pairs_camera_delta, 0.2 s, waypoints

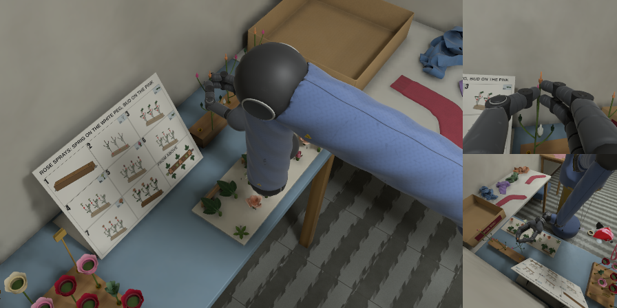R -47 -184 1315, -66 -62 43, 75 -53 38, 0, tips 0 -11 176, 15 10 178, -15 10 179. Base. Camera 1183, 0 -62 -78

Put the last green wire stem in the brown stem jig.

position x=-12 y=-2 z=+9 rotation rx=-0.6 ry=+0.0 rz=-0.1 thumb thumb_x=+0 thumb_y=+7 thumb_z=-3 index index_x=+0 index_y=-5 index_z=-2 middle middle_x=+0 middle_y=-6 middle_z=-3 | base forward=+0 left=+0 turn_left=+0.0
